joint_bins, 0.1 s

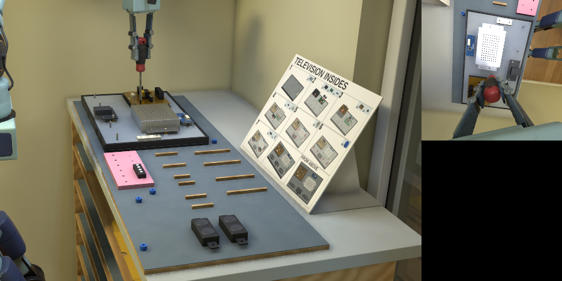R joints -73 41 -67 87 38 78 70, 474 267 225, -1 0 -100, -92 -39 1, 30. Torso joints 397. Base. Camera 57 -1533 644, 32 88 -35, 95 -32 4

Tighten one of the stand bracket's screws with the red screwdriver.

129 122 136 130 120 125 93 30 127 128 128 128
